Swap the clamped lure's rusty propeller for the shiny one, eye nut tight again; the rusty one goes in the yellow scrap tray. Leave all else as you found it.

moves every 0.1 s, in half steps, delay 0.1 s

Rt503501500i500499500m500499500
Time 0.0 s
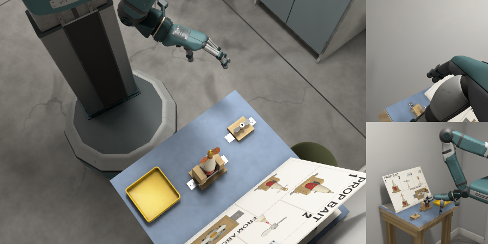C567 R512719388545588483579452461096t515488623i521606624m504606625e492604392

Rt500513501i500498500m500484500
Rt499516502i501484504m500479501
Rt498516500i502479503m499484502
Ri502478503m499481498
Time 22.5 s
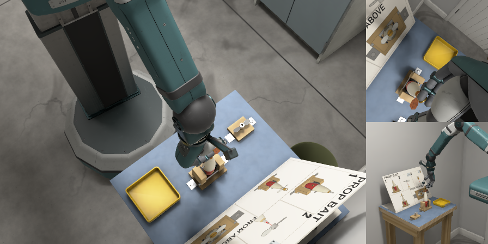C567 R512709318547580538438560450021t515508624i521543617m505544613e464590367

R510500500500396500500i500499499m499503504
R506500501500396498500i500501501m499502505
R506500501500396498500i500503503m500499504
R507500503500394500500i500504504m501497502
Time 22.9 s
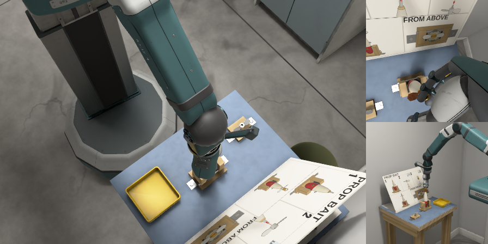C567 R513709319506580560491560421022t515508624i521542617m504547618e466595366

R505502505500392500500i499505504m501496499
R505502505500392500500m501496496
R503500508500392500500i498501500m500497494
R501500508500390500500i499501499m500500496
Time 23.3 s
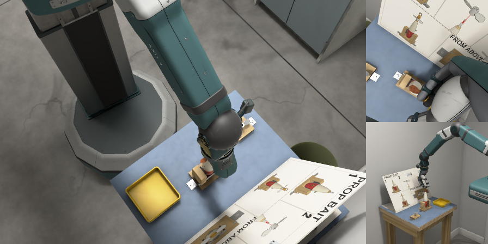C567 R512709319461580546551560439021t515508624i520544619m506543617e469598366

R501500508500390500500i500502498m500502496
R499500508500390500500i501503499m500503499
R498498509500392500500i501503499m500504502
R498498509500392500500i501502501m500503506
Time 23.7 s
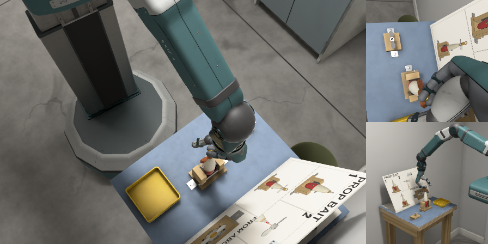C567 R511709319440580503580560496022t515508624i520544617m505545612e472597368

R497500507500392500500i501500502m499500504
R495500507500392500500i500498502m499498503
R493500505500394500500i500497500m499497502
R491500504500396500500i499496499m500497501
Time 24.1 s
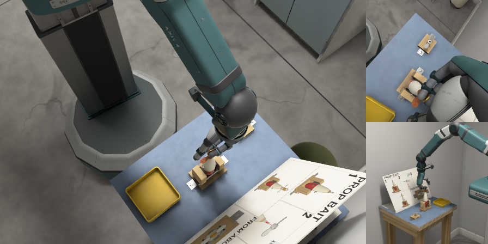C567 R511709319457580458558560555022t515508624i521545619m504545618e472593372

R492500499500396500500i499496498m501498498
R491500498500398502500i499496498m501500496
R491500498500400502500m501504498
R493498497500402500500i500500499m501505498
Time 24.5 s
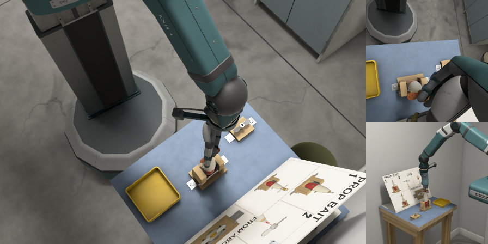C567 R511709318498580440503560580019t515508624i520541617m505544616e470589373

R493498497500414500500i501503500m500504498
R494498499500434500500i501505501m499502499
R491500508500462500500i502507502m499499502
R487500517500486500500i501502501m500495502
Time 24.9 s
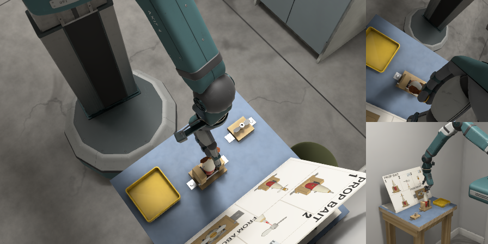C567 R511709319531580448459560569023t515508624i521544617m505547614e467586374

R486500521i500499500m501491500
R487500521i499497500m501492500
R492500512m500498500
Rm500504501
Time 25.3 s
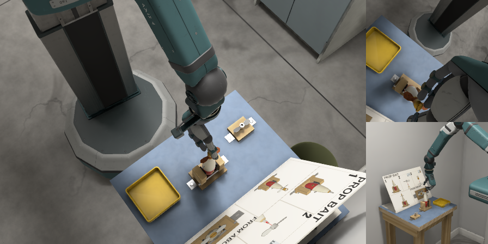C567 R509709323532580449458561567019t515508624i521544618m505539616e466584375

Rm499505500
Rm500504500
R500500502500504500500
R507500503500524500500
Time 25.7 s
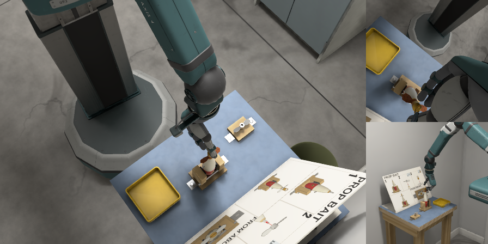C567 R508709323532580449458560568021t515508624i520544618m505544616e467584375

R513500506500550500500
R520500507500576500500
R523500506500592500500
R525502502500600500500
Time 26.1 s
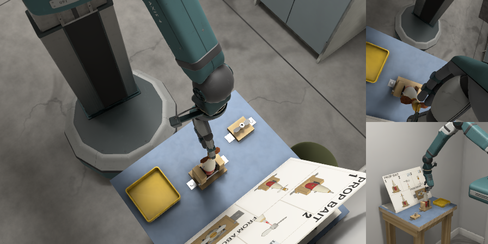C567 R511709324508580440490560579021t515508624i520544618m505544616e470587376

R526500497500604500500
R525500491500606500500
R524500485500608500500
R521500480500610500500
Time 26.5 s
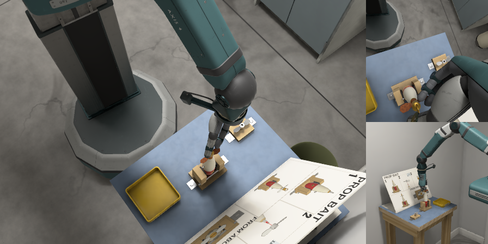C567 R515709323463580452549560563021t515508624i520544618m505544616e474594373

R516500477500612500500
R511500474500614500500
R505500471498614498500
R499500470498616498500
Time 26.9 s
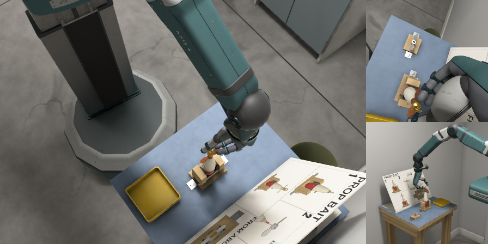C567 R517709320440580497579561505021t515508624i520544618m505544616e474601368

R493500473500618500500
R487500474500618500500
R482500477498616498500
R476500482498616500500
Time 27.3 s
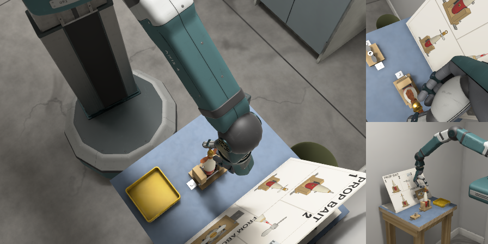C567 R516709315459580544554560442021t515508624i520544618m505544616e470602364

R473498487500616500500
R472500493500616500500
R471500499500614500500
R471500507500612500500
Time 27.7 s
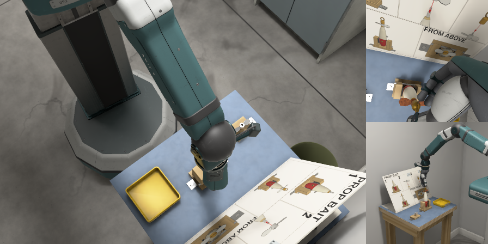C567 R512709314507580560490560421021t515508624i520544618m505544616e465596363

R474498511500610500500
R478498514500608500500
R481500520500606500500
R486500523500602500500
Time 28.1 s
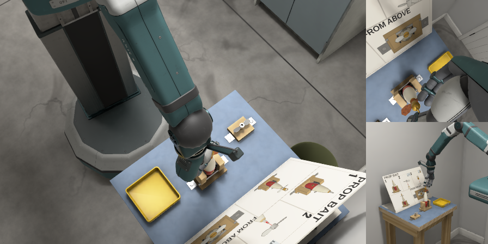C567 R508709315545580540440560447021t515508624i520544618m505544616e462590366

R490500524500602500500
R496500525500600500500
R501500526502598500500
R507502525502596500500
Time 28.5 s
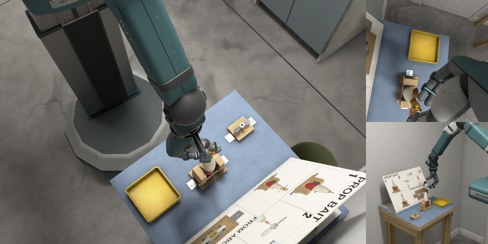C567 R507709319560580492421561510021t515508624i520544618m505544616e462584372

R511500525502590500500
R509500515500556500500
R503500506500520500500
hold
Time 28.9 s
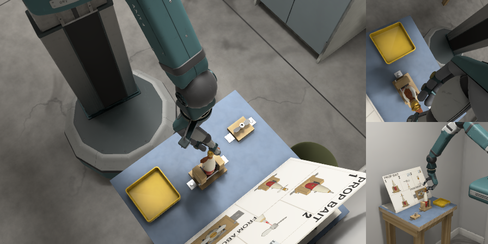C567 R508709322548579463437561548021t515508624i520544618m505544616e465583374

hold
R505500495
R511500492
R512500490
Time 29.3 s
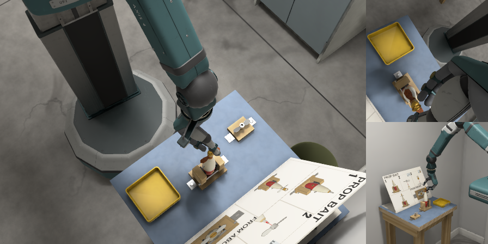C567 R509709321548580463437561548021t515508624i520544618m505544616e465584374

R512500490
R512500488
R510500486500496500500
R506500487500476500500
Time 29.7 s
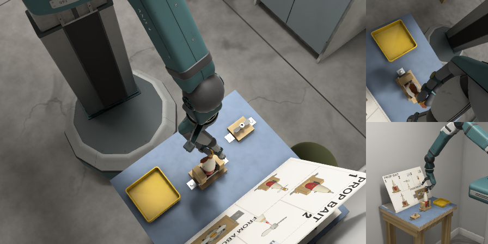C567 R511709319548580464436560548021t515508624i520543618m505545616e466586373

R506502487500454500500
R505502485500430500500i500499500m499500500
R507502484500412500500i499498500
R510504486500404500500m500499501
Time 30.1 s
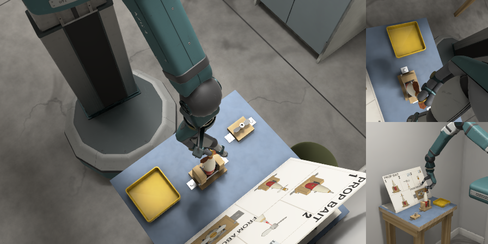C567 R511709319558580486422560520022t515508624i520544618m504545616e464586371

R510504488500400498500i500496499
R513504492498398498500m501500500
R515504493498398498500i500496498m501500498
R515504495500398500500i500496498
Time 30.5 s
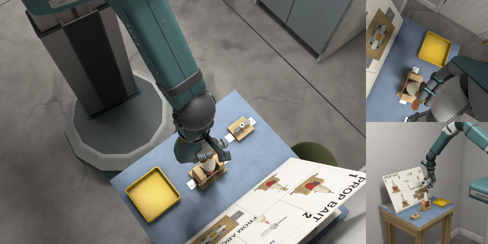C567 R511709318553580528430560462021t515508624i521543618m505544617e464589368

R514502499500398500500i500497497m500500498
R508498499500398500500i500500499
R506498499500396498500i500503501m499500501
R508500501500394500500i500505503m499499502
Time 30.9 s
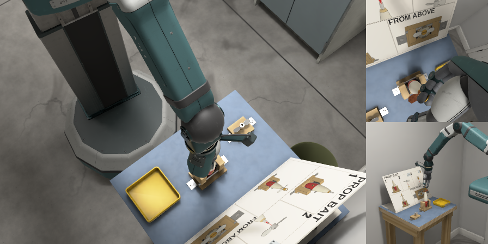C567 R513709319518580558476560424020t515508624i520540616m505545615e466593366

R509500502500394500500i499506504m499499503
R505500505500392500500i499506504m500499503
R505500505500392500500i499504502
R503502508500392500500i500502500m501500499
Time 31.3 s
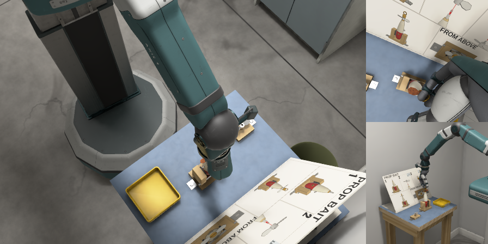C567 R513709320471580553538560430022t515508624i520545619m504544619e469597366

R501502508500390500500i501500499m501501497
R499502508500390500500i501498498m501504497
R499500508500392500500i501497498m501504497
R499500508500392500500i500497499m500502498
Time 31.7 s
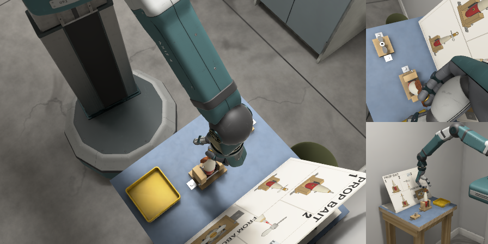C567 R512709319442580515577560480022t515508624i521544617m505546615e471597368

R498500509500390500500m499500500
R495500507500392500500i500500501m499497502
R493498505500394500500i499502501m500493501
R493498505500394500500i499503502m501492500
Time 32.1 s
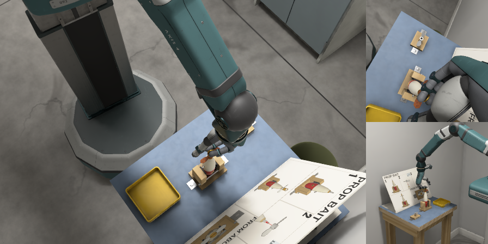C567 R511709319446580473572560535021t515508624i521542617m505546615e472595370

R492500503500394500500m501494501
R492500499500396500500m500498501
R491500498500398502500i500501500m500504501
R493500497500400502500i501500499m500510501
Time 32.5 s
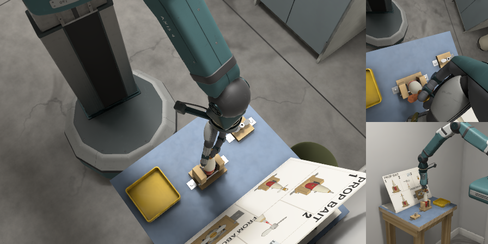C567 R511709319487580441518560578019t515508624i520544619m505540617e470590373

R493500497500402500500i501499498m501510500
R493500497500416500500m501510500
R494500499500434500500i500498499m500507499
R491502508500462500500i500499501m499503501
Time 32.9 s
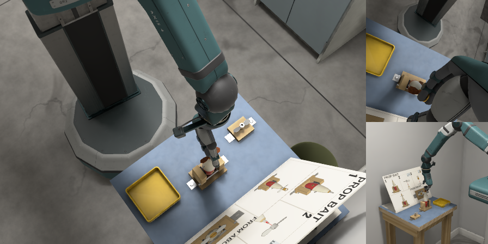C567 R512709318526580445466561572023t515508624i521543617m506549615e468587373

R487502517500486500500i500500501m499497502
R486498521m500490500
R487498519m500492500
R492500512m500497500
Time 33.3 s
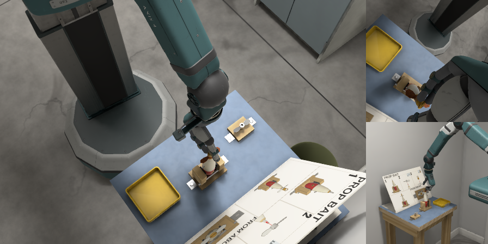C567 R509709322533579449458561567021t515508624i521543618m505544616e467584375

Rm500501500
hold
R500500500
R500500502500504500500
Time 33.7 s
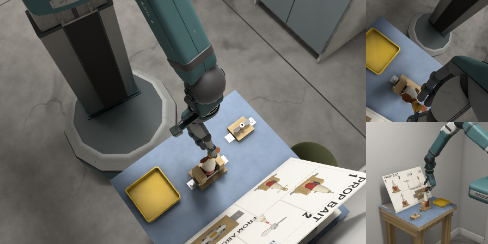C567 R509709323532580449458561567021t515508624i521543618m505544616e466584375

R507500505500524500500
R513500506500550500500
R520500507502574500500
R523500506502592500500
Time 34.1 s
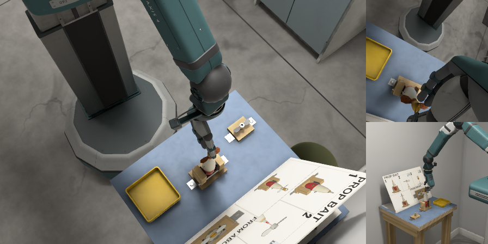C567 R510709324513580441483560578021t515508624i521543618m505544616e469585376

R525500502500602500500
R526500497500604500500
R525500491500606500500
R524500485500608500500
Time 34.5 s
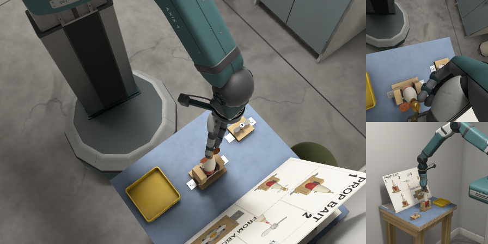C567 R514709324468580449542560568021t515508624i521543618m505544616e473591374

R521500480500610500500
R516500477500612500500
R511500474500614498500
R505500471498614498500
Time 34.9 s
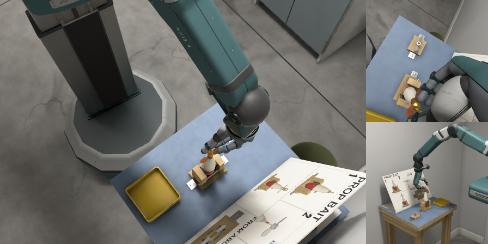C567 R517709320440580490579560514021t515508624i521543618m505544616e475599370

R499500470500616500500
R493500471500618500500
R487502474500618500500
R482500477498616498500
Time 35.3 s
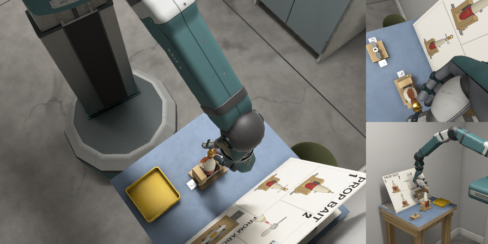C567 R516709316454579540560561448021t515508624i521543618m505544616e472603365

R476500482498616498500
R473498487500616500500
R470500493500616500500
R471498499500614500500
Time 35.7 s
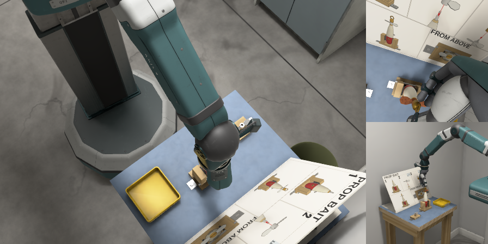C567 R512709314501580560499560420021t515508624i521543618m505544616e466598363

R473500507500612500500
R474500511500610500500
R478500514500608500500
R481500520500606500500
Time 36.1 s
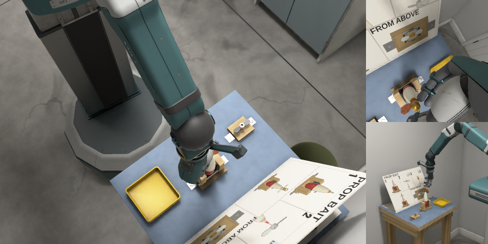C567 R509709315545580540440560447021t515508624i521543618m505544616e462590366

R486500523500604500500
R490500524500602500500
R496500525500600500500
R501500526502598500500
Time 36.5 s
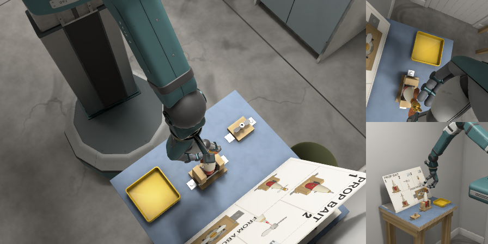C567 R507709318561579497421561503021t515508624i521543618m505544616e462585371

R507500527502596502500
R511500525502590500500
R509500515500556500500
R503500506500520500500
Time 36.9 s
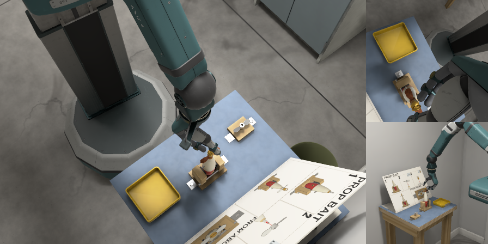C567 R508709322548580464436561548021t515508624i521543618m505544616e465583374

hold
hold
R505500495
R510500490
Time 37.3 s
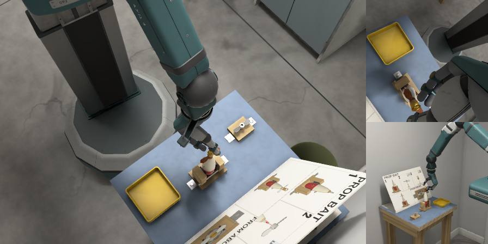C567 R508709322548580463437560549021t515508624i521543618m505544616e465584374

R512500490
R512500490
R512498488
R510500486500496500500
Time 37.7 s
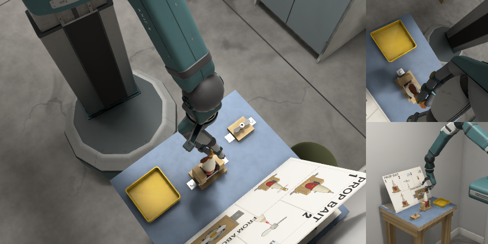C567 R511709320548580463437560549021t515508624i521543617m505544616e466585373

R506500487500476500500i499501501m500501500
R506502487500454500500
R506504487500430500500i499499500m500501499
R508504486500410498500i500498500m500500499
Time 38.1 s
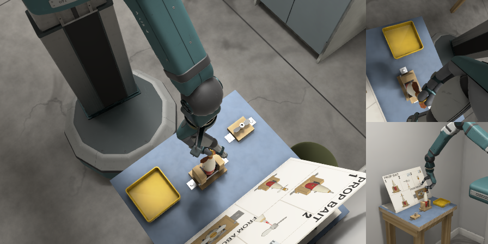C567 R511709319557580481424560527022t515508624i520544618m505545616e465586372

R510502488500402498500m500499499
R512502488500402500500i501497499m500498500
R513504492500400500500i500496498m500498501
R515504493498398498500i500495497
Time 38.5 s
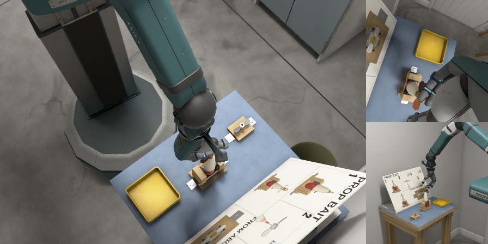C567 R511708318555580524426560470021t515508624i521544618m505544616e463588369

R515504495498398498500i499495497
R516504499500398500500i499494497m500501500
R510502500500396500500i500497499m500502500
R506498499500396498500i501501501m501503499
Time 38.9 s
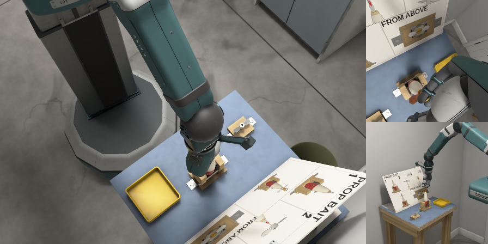C567 R513709319523580556468560427019t515508624i520539616m505544616e465592366

R506500501500394498500i502506503
R509500502500394500500i502510504
R509500502500394500500i501510504m500500501
R507500505500392500500i499502501m499499502
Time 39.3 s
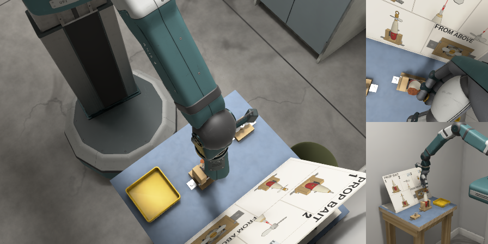C567 R512709319477580556530560426023t515508624i522546619m506546615e468596365

R505500507500390500500i498497499m499497502
R501502508500390500500i498493497m500496501
R499502508500390500500i499492497m500496500
R500500510500390500500i500493497m500498498
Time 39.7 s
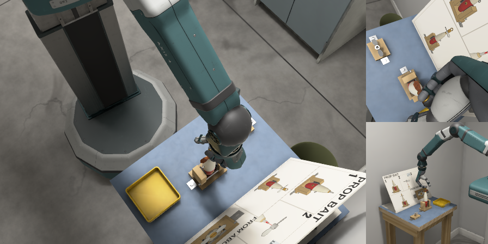C567 R512709320443580521575560473019t515508624i519542617m505542617e471598367

R498498509500392500500m500501497
R495498505500392500500i500500499m500506499
R495500505500392500500i502506501m500508499
R495500505500394500500i502510503m501508500
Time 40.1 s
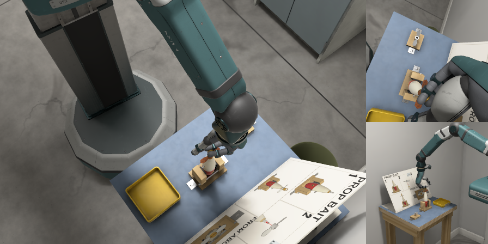C567 R511709319446580473572560536020t515508624i520539615m505546615e472595370

R495498505500394500500i503511504m501504501
R492500503500394502500i503511504m501499503
R491500504500396502500i499502502m500492501
R490502502500398502500i498496501m499490499
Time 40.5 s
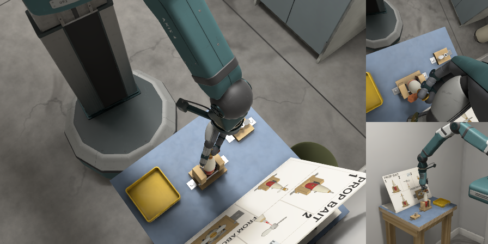C567 R511708319481580443525560576025t515508624i522548618m506547617e471590373

R491502498500400500500i498491498m499490499
R491502494500404500500i499491498m499491498
R493500493500416500500i500491497m500496498
R495498497500432500500i500495498m500504498
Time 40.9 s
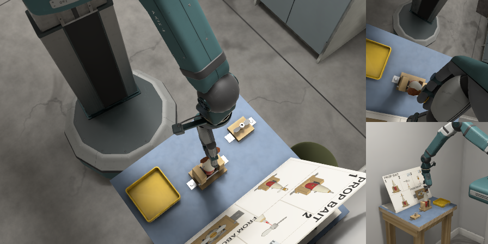C567 R511709318523580444470560574015t515508624i520538617m505537616e468587374

R493498505500462500500i500502499m499510501
R489500516i500509502m498510501
R486500523500498502500i501509502m498510500
R486500521i501509502m499508501
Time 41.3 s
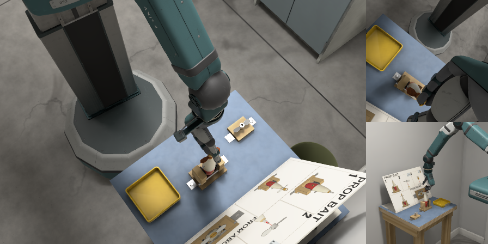C567 R510709321532580449458560568023t515508624i520543617m503548615e467585375

R492500512500498500500i502505501m501500501
Ri500500501m502495501
Ri499497500m501493500
hold
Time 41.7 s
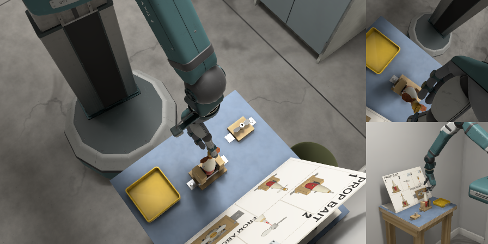C567 R509709323533580449457560567023t515508624i521545618m505547617e466584375

R500500502500506500500
R505500505500526500500i500499500
R511500506500550500500
R520500507500576500500
